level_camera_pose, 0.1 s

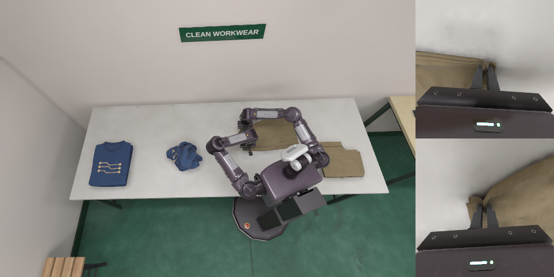R 220 1534 803, 0 100 -9, 100 0 3, 9. L 226 1536 663, 0 99 13, -100 0 -3, 9. Base. Camera 1554, -4 90 44, 100 4 0
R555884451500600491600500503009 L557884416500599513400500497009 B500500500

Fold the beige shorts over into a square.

R555884451500600491600500503004 L557885415500599512400500498004
